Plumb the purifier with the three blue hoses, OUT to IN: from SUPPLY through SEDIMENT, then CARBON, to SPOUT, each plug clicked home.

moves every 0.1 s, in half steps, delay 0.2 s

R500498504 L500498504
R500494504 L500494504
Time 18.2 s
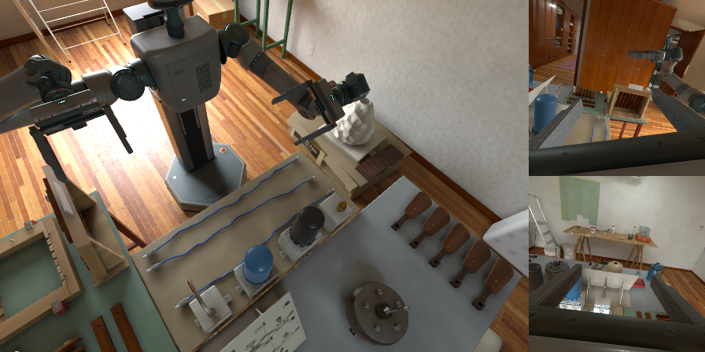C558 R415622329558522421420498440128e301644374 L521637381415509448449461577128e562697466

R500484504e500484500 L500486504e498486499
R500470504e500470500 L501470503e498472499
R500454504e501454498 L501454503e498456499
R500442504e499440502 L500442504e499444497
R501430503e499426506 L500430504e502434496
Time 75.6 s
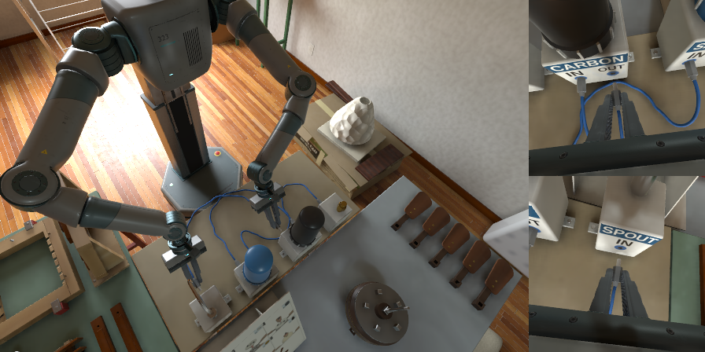C558 R454744287517587454422483439016e372638324 L525744342529588463421500438016e540654440

R518496480 L516498484498500499500
R515496485 L513496484
R513496489 L511496488
R514496487 L514496487
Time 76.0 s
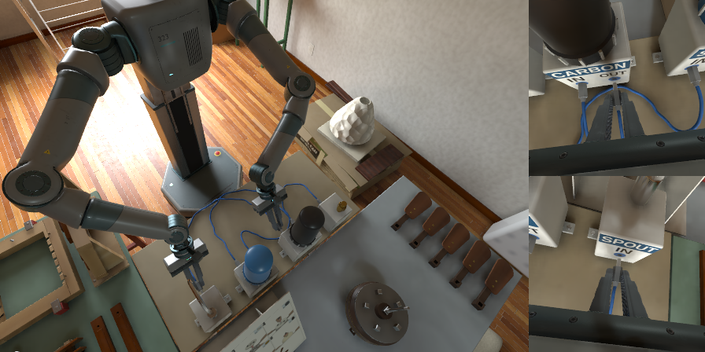C558 R457744283518587454423482438016e374638324 L528744339529588463421500438016e539654439

R515496485 L514498487498500499500
R516496484498500499500 L516496484
R518496480 L518496480495500497500
R519498478496500498500 L521498477
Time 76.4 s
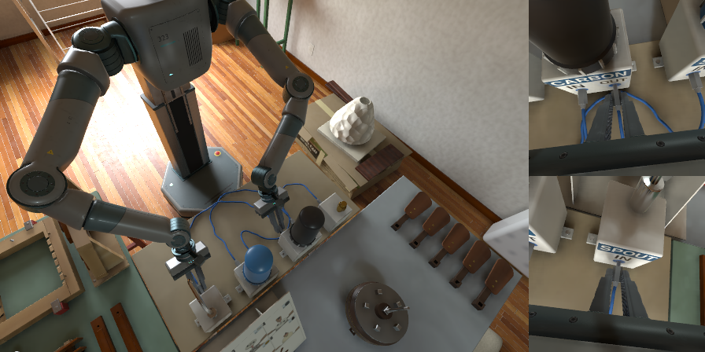C558 R458744281517587454423482438016e376638323 L529744338529588463421500439016e538654438

R520498476495498497500 L522498476
R524498472494498494500 L525498470494500494500
R525498470 L530498466
R525498470 L529498468
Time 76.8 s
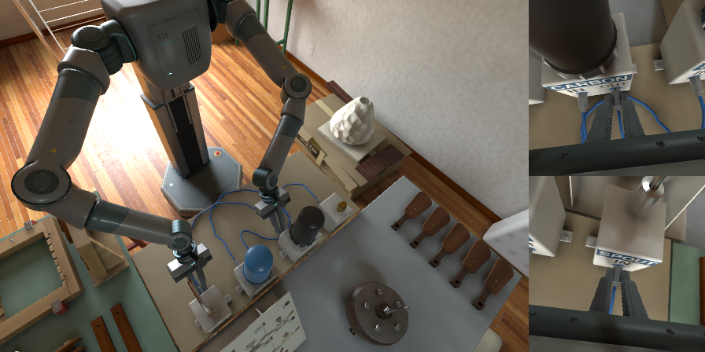C558 R460744280517587454423482438016e379639324 L530744336529588463421500438016e536654437

hold
R522498476 L522498476
R516498484495498497500 L516496484495502497500
R507496492496498498500 L508496493
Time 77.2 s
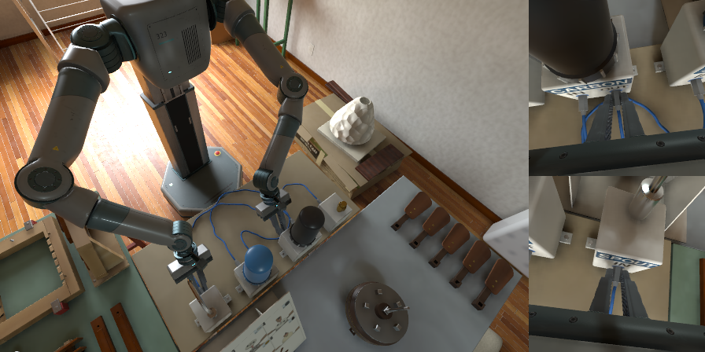C558 R460744279517587454423482438016e380640324 L531744335529588463421501438016e534655435

R498496504498500499500e487492500 L499496506496500500500
R495496509e487492500 L494496511
R495496509
L497496510498500499500
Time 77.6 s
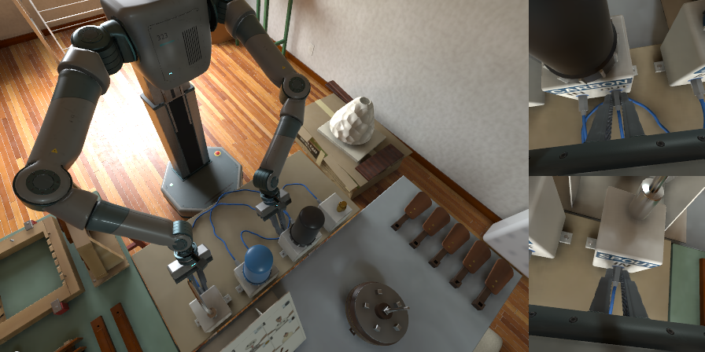C558 R460744279517587454423482438016e379639323 L531744335529588463421500439016e536655436

hold
hold
R498496508500500500518 L497496510500500500518
hold
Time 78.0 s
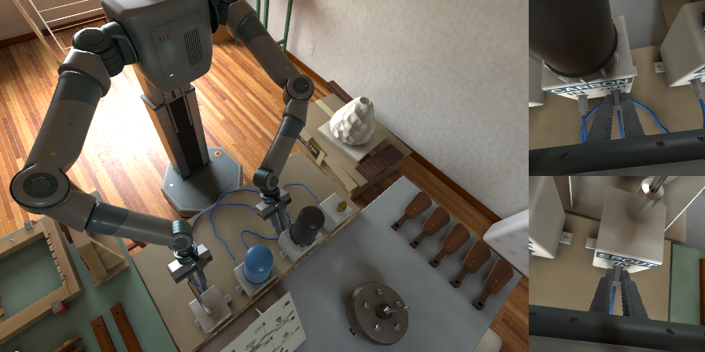C558 R460744279517587453423482438016e377638323 L531744335529588462421499439016e537654437

hold
hold
R499496502 L499498502
R494484511 L493484510
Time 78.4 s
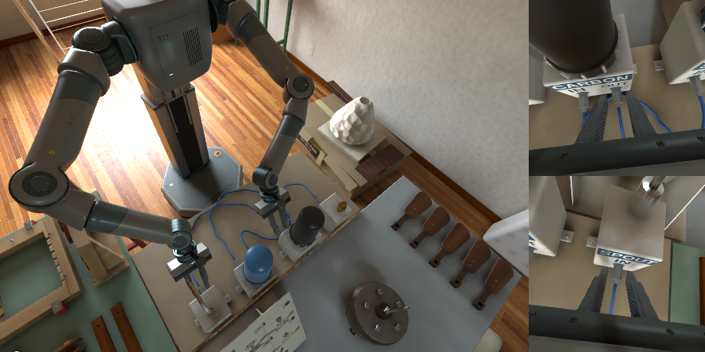C558 R459744280517587453423482438034e377638323 L530744337529588462421499439034e538654438

R485466519 L485466519
R473444533499500497500 L478442536e529462513
R460426540500500496513 L473428549499500497513
R451414544503498490500 L471416562497500496500
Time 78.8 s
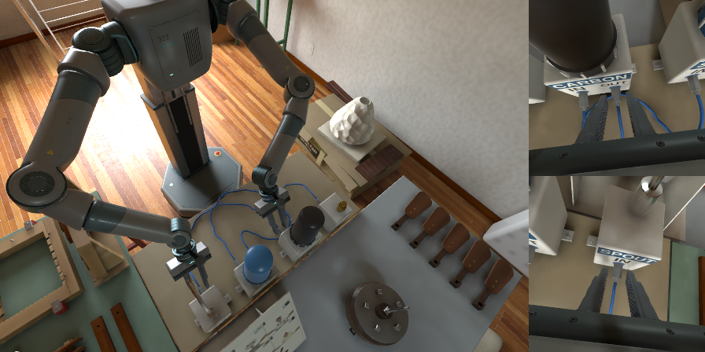C558 R458742281517587454423482438034e375637323 L530742337529588462421500439034e539653439

R442410544505498487519e399458514 L472412569497500496512
R437410541505498482500e386460522 L477410572495500497500
R439414537505500482508e387464528 L480414571495500497508
R445424534505500482500e397472531 L484424564496500495500
